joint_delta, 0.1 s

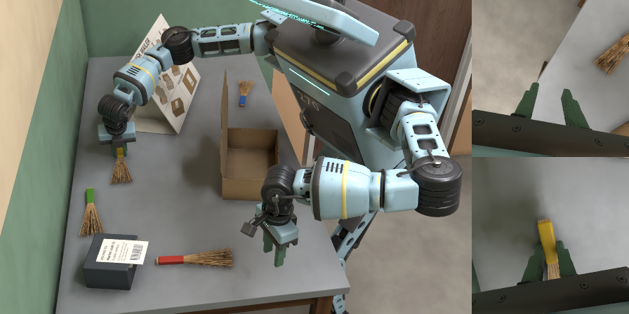R joints 109 42 -101 68 -100 83 -40, 586 -403 14, -9 -24 -97, -93 36 0, 21. L joints 129 56 -107 105 94 -81 42, 498 307 133, 0 0 -100, -10 -99 0, 39. Torso joints 387. Base. Camera 1065 968 1062, -45 -66 -60, -84 55 2

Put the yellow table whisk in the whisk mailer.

R520511505519504521502494 L500501500501500500500500
